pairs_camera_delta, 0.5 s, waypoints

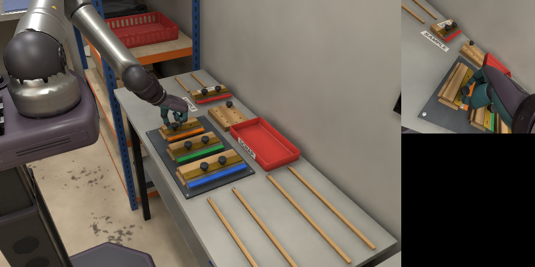R -85 -31 1102, 0 79 61, 89 -28 36, 13, tips 14 26 125, 15 63 126, 7 45 70, -10 41 62, -21 41 56. Base. Camera 1552, 0 -79 -61

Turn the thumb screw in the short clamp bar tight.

position x=+0 y=+0 z=+1 rotation rx=+0.0 ry=+0.0 rz=+0.1 grip=-3 thumb thumb_x=-15 thumb_y=+3 thumb_z=+0 index index_x=+16 index_y=-2 index_z=+0 middle middle_x=+0 middle_y=+0 middle_z=-1 ring ring_x=+0 ring_y=+0 ring_z=+0 little little_x=+0 little_y=+0 little_z=+0 | base forward=+0 left=+0 turn_left=+0.0
